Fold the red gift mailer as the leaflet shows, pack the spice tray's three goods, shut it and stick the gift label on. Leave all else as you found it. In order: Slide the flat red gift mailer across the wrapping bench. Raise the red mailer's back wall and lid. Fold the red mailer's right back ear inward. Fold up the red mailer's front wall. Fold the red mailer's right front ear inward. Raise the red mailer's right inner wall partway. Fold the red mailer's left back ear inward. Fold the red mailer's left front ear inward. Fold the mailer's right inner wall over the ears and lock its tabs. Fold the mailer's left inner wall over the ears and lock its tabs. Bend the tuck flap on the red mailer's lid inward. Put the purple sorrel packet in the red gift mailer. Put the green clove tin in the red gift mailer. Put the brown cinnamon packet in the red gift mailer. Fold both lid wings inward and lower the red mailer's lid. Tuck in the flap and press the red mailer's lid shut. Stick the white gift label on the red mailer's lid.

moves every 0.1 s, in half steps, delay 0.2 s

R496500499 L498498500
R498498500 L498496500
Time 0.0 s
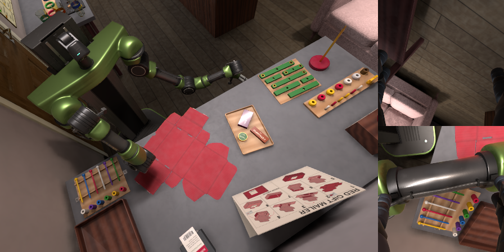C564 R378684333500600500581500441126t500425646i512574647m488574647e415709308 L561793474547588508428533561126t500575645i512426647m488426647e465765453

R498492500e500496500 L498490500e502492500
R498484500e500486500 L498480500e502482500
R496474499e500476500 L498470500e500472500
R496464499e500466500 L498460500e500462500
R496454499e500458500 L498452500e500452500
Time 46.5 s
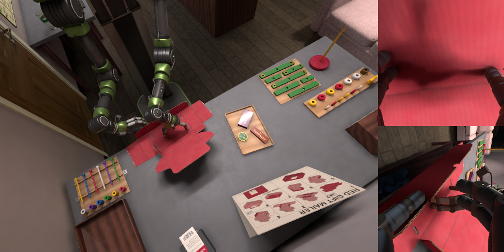C564 R402731365582547534542412522040t500470645i512527646m488527646e354703435 L449750358503599488596500528117t500567646i512430645m488435647e442686445

hold
Lt500499500i500505501m500501500
R510500508500500502500 L501510506t500495501i500508502m500504501
R524502520497502505500 L501514506t500491501i500510502m500507501
R546504523496506509500 Lt500492501m500505501
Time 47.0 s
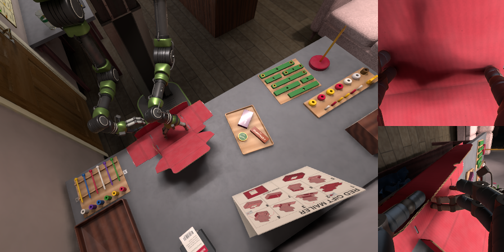C564 R402731365582547534542412522039t500471645i512527646m488527646e354703435 L449750358503599488596500528117t500567646i512430646m488434647e442686445

R570502516493512513500 Lt500495501i500508502m500502500
R582502502495514515500 Lt500498501i500507502m500500501
R582504483495510513500 Lt500499501i500506502m500499500
R570512470495502511500 Lt500500501i500505502m500498500
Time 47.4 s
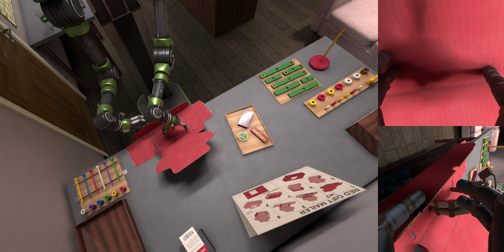C564 R409732367580552530547414522039t500471645i512527646m488527646e355703437 L449750358503599488596500528114t500565646i512430645m488437648e442686445

R558520462496498509500 L501516506t500501500i500504502m500498499
R542522466496496507500
R528516477 Lm500498499
Lt500501499
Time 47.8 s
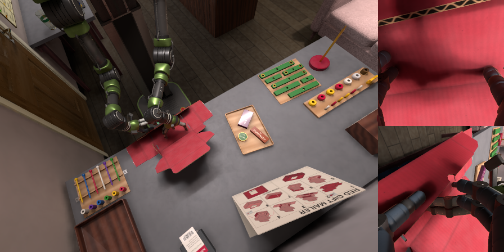C564 R419734363577557528553418523039t500471645i512527646m488527646e357702433 L449750358503599488596500528115t500565647i512431646m488436647e442685445

Li500503501
Rt500498501
Lt500501500
Rt500497501
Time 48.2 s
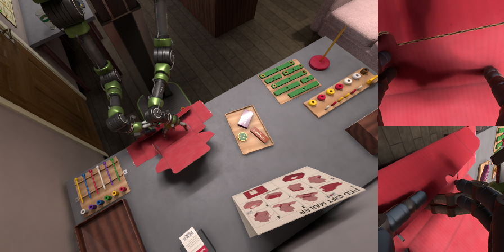C564 R421735361576559528554419523037t500473645i512527646m488527646e359702430 L449750358503599488596501528116t500566646i512431646m488435647e442685445

Lt500501500m500499500
R491492512499500496500t500496501
R474480533502500492500
R456480558503498488500t500496501
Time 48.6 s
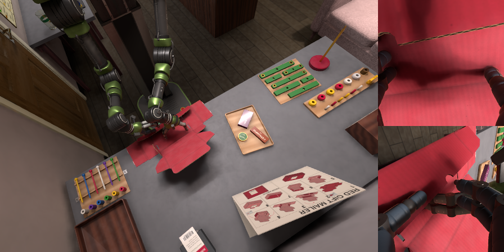C564 R421735361576559528554419523037t500473645i512527646m488527646e359702430 L449750358503599488596501528116t500566646i512431646m488434647e442685445

R443488580505498485500t500496501
R438508587506498483500
R440532585506498483500
R439538554505494487500
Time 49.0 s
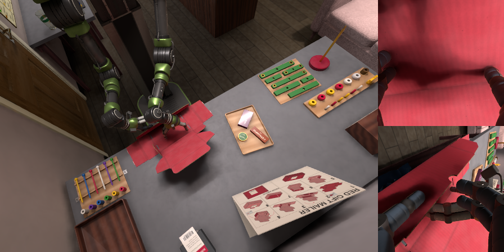C564 R415733369579554529549416522040t500470646i512527646m488527646e356703437 L449750358503599488596501528117t500566646i512431645m488434647e442686445

R434530510504488491500t500502499
R427516468503480497500
R422508444502476498500
R421504433500474500500
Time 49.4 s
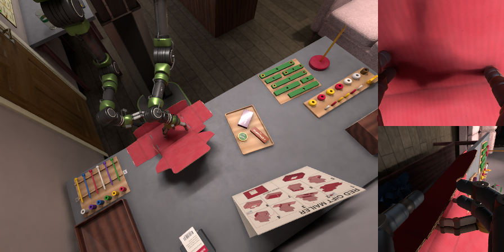C564 R405737376582547533542412522041t500470646i512527646m488527646e353703447 L449750358503599488596501528117t500566646i512431645m488434647e442685445

R421502433500474500500
R443492432500478500500
R480480432 L500514508
R518472438
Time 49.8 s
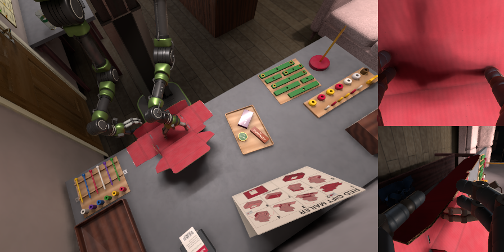C564 R393738367577547544538412527040t500471645i512527646m488527646e354703435 L449750358503599488596501528117t500567646i512431645m488434647e442686445

R540470449
R551472462
R557474474
R562480487
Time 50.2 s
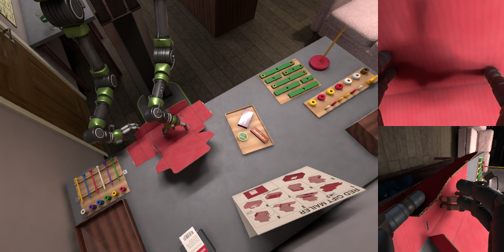C564 R394735357575546548537412528040t500470645i512527646m488527646e354700423 L449750358503599488596501528117t500567645i512431645m488434647e442686445

R566486496t500502500
R566494508
R564500518
R559506529t500502500
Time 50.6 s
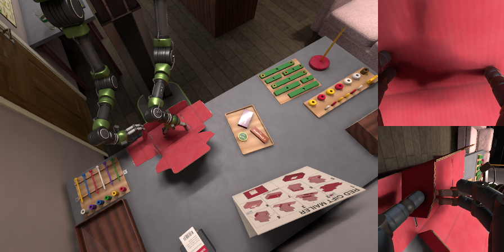C564 R403732355575547547538412528040t500470646i512527646m488527646e356699419 L449750358503599488596501528118t500567645i512431646m488434647e442686445

R555512537
R547518545
R538522551
R526528557
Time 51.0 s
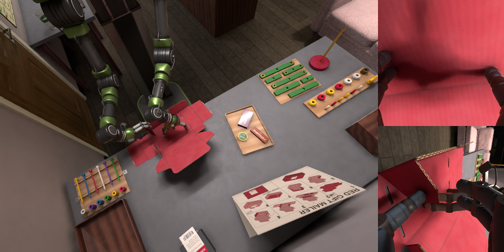C564 R411733358575547547538412528039t500471646i512527646m488527646e358700421 L449750358503599488596501528118t500567645i512431645m488434647e442686445

R516530559
R508526549
hold
R500500500t500499500
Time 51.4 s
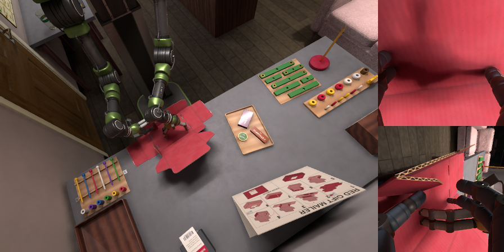C564 R416737367575547547537412528038t500472646i512527646m488527646e358701428 L449750359503599488596501527118t500567645i512431645m488434647e442686445

R497482469
R484468443
R465462427t500499500
R440464427
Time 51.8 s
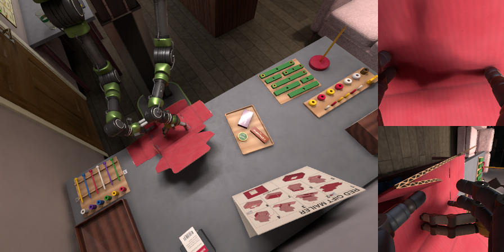C564 R416737367575547547537412528039t500472646i512527646m488527646e358702430 L449750359503599488596501527118t500567645i512431645m488434647e442686445

R420470435
R424478453
R449486472
hold
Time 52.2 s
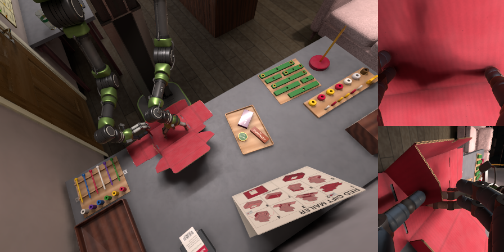C564 R408732356575546547537412528039t500471646i512527646m488527646e358700420 L449750359503599488596501527118t500567645i512431645m488434647e442686445

hold
hold
R500500500
hold
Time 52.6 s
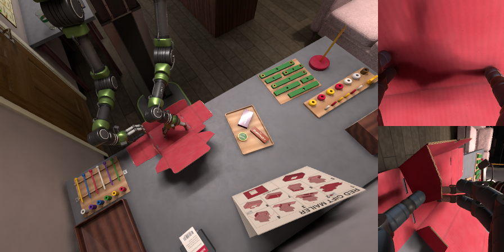C564 R403731354575547547537412528039t500471646i512527646m488527646e357699417 L449750359502599488596501527118t500567645i512431645m488434647e442686445

R500500502
R498500510 L499514514
R496498520 L497514524
R494498527 L493514533
R493498531 L491514539
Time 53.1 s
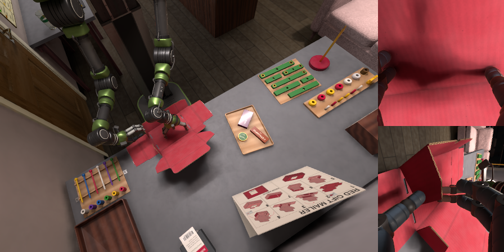C564 R402731354575547547537412528039t500471646i512527646m488527646e357699417 L449750359503599488596501527118t500567645i512431645m488434647e442686445

R496498526 L493514533
hold
L498514516
hold
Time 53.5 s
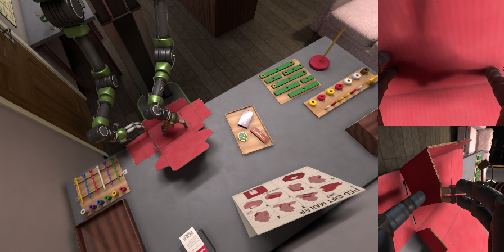C564 R401731358575547547537412528039t500471646i512527646m488527646e356700421 L448750362503599488596501528119t500568645i512429645m488434647e442688449

hold
hold
hold
R479506502496500499500t500497500i500503500m500503500
R457514499494502499500
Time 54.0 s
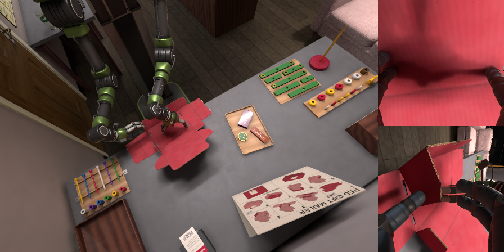C564 R401731358575547547537412528039t500471646i512527646m488527646e356700422 L448750363503599488596501528119t500568645i512429645m488434647e442689450

R429524499499506496500t500498500
R410532499504510491500
R400538500510518484500
R395542501513526476500
